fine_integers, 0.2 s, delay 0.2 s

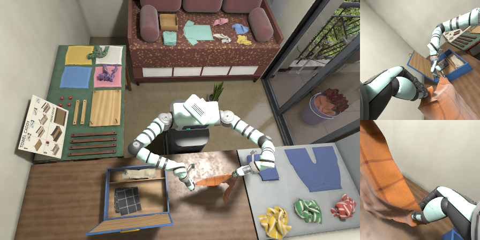R 537 -66 252, -11 41 -90, 98 18 -3, 0, tips 12 30 106, 16 39 104, 3 40 106. L 525 142 441, 4 -27 -96, -31 91 -27, 0, tips 14 -34 105, 17 -40 105, 6 -40 106. Base. Camera 722 -301 1580, -44 13 -89, 11 99 9
53691,-6646,25228,-17703,-21161,-3599,0,1228,2968,10558,1616,3875,10425,274,4027,10607,52511,14216,44145,4920,-30692,4262,0,1353,-3359,10541,1682,-3964,10463,552,-4033,10646,0,0,0

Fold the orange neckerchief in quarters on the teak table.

54494,-8600,29099,-19590,-22385,-1541,0,1475,5074,9756,1558,2826,9927,404,3273,10250,53745,16044,41894,7509,-30390,2777,53,1419,-5379,9763,1633,-3052,10125,431,-3200,10175,1,1,0
